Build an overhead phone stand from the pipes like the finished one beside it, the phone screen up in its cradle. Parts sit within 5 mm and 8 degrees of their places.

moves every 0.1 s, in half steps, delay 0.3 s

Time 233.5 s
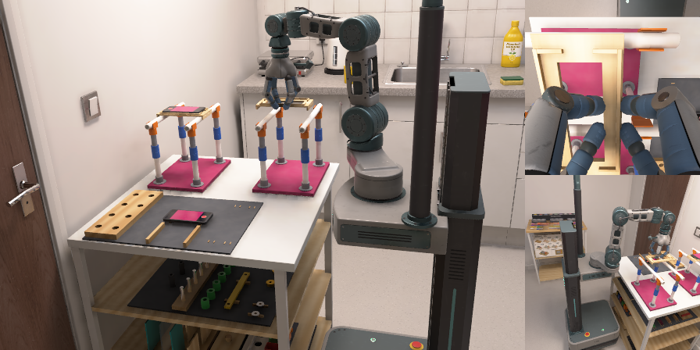C522 R513623699500600500412500453028t500477655i524500656m500524656r477500656e569561653

hold
hold
hold
hold
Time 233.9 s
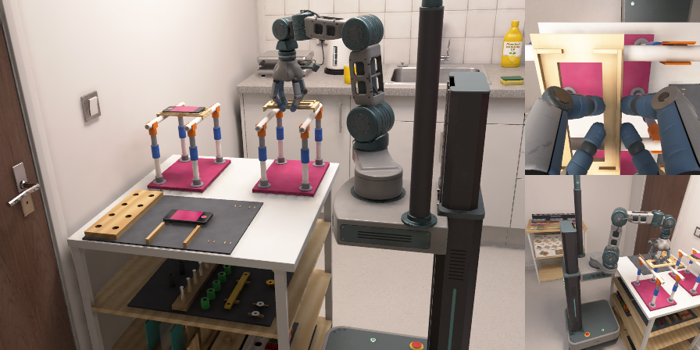C522 R516626702500600500412500453028t500477655i524500656m500524656r477500656e570561654

R498500499
hold
hold
hold
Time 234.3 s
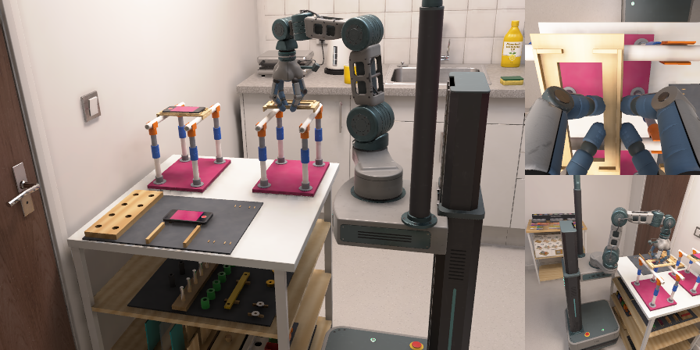C522 R516626702500600500412500453028t500477655i524500656m500524656r477500656e570561654

R498510499
R498522499499500502500
R498526501
R499522502
R498520499
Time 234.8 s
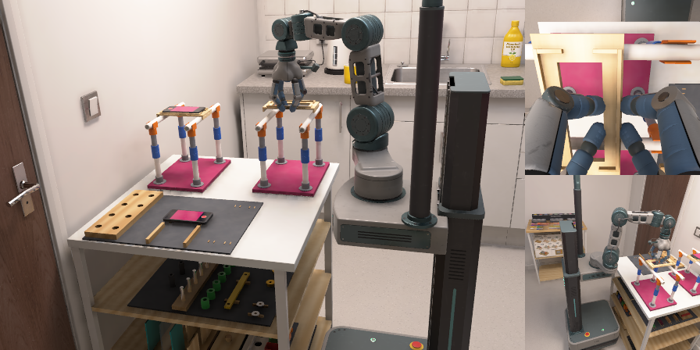C522 R516628702500600500412500453028t500477655i524500656m500524656r477500656e570561654

R499518498
R500510500
hold
hold
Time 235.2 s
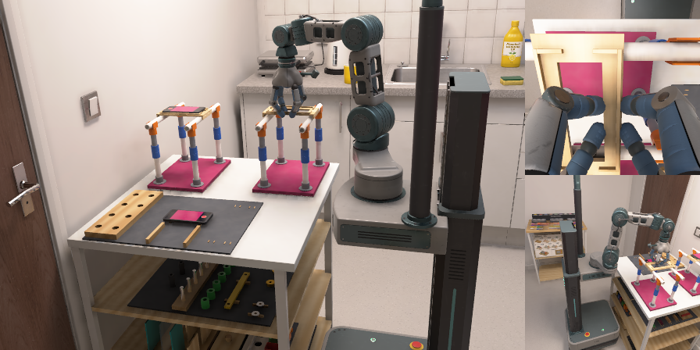C522 R515633702499600500412499453028t500477655i524500656m500524656r477500656e570561655

hold
hold
hold
hold
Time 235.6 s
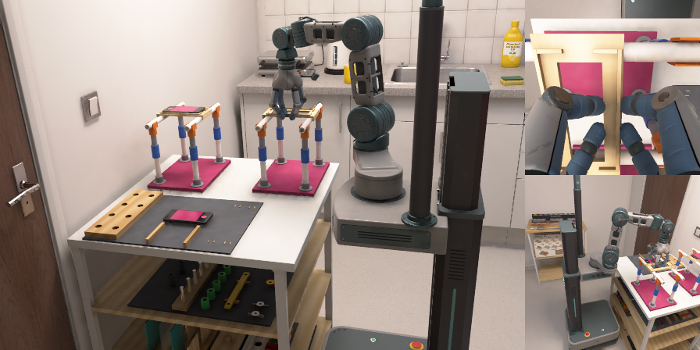C522 R515633702499600500412499453028t500477655i524500656m500524656r477500656e570561655

hold
Rt500517492i471500483m500471483
hold
hold
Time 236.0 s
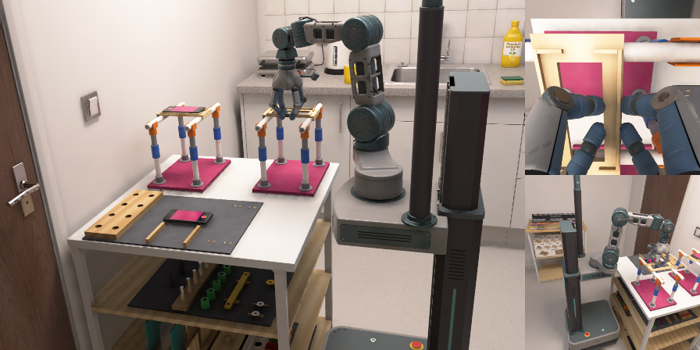C522 R515633702499600500412499453028t500477655i524500656m500524656r477500656e570561655

hold
hold
Rt500510496i483500492m500483492r517500492
R500498500t500501499i498500499m500498499r502500499
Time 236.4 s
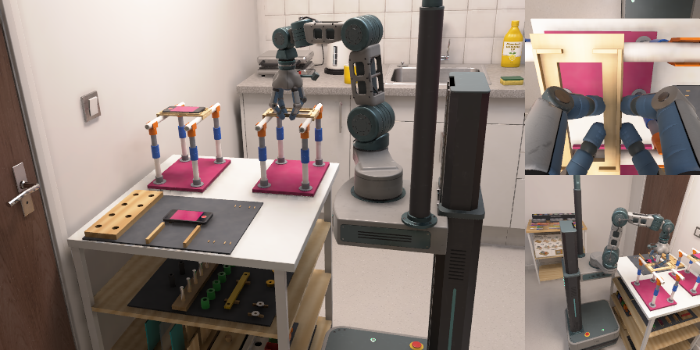C522 R515633702499600500412499453028t500477656i524500656m500524656r477500656e570561655

Rt500498500i502500500m500502500r498500500
R500496500t500496500i504500500m500504500r496500500
Rt500491500i509500500m500509500r491500500
R500492500t500487501i513500501m500513501r487500501
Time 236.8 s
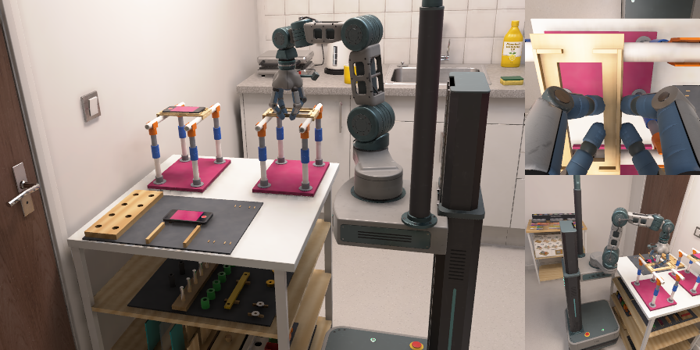C522 R515633702499600500412499453031t500475656i525500656m500525656r475500656e570561655

R501478498504500501500
R497464497507502504500t500493501i507500501m500507501r492500501
R485462486516504510500t500485501i515500501m500515501r484500501
R472468474521506516500t500475500i525500500m500525500r474500500
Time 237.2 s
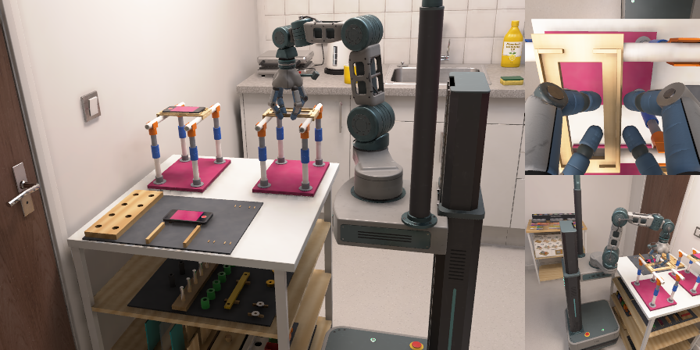C522 R516632702499600500412499453052t500464657i535500657m500535657r465500657e571561654

R450472456518510517500t500466500i534500500m500534500r466500500
R429476440509516515500t500464500i538500500m500538500r462500500
R414480432501518511500t500473500i530500500m500530500r470500500
R410486431496518507500t500485499i519500499m500519499r482500499
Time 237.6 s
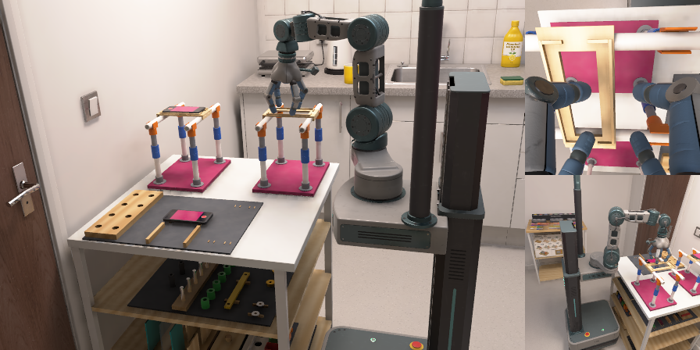C522 R511624698491599512410497456093t500443658i555500658m500555658r445500658e575560648

R411498429492518506500i508500499
R413514430492520506500
R414528432492520506500
R416538435489518503500
